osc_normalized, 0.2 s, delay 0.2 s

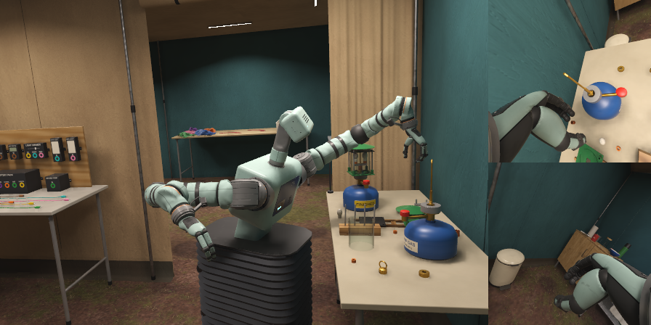R 188 -579 225, 35 5 -93, 75 -61 25, 29, tips 12 18 104, 17 60 105, 4 60 105. L 579 240 345, -28 11 -95, -93 20 30, 33, tips 13 -17 105, 17 -62 105, 4 -62 105. Base. Camera 757 -1320 638, -51 84 -18, 86 50 -7

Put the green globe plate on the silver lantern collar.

[0.000, 0.000, 0.000, 0.000, 0.000, 0.000, 0.26, 0.000, 0.000, 0.000, 0.000, 0.000, 0.000, 0.000, 0.000, 0.000, 0.054, 0.085, -0.184, 0.005, 0.045, -0.038, 0.19, 0.000, 0.000, 0.000, 0.000, 0.000, 0.000, 0.000, 0.000, 0.000, 0.000, 0.000, 0.000]
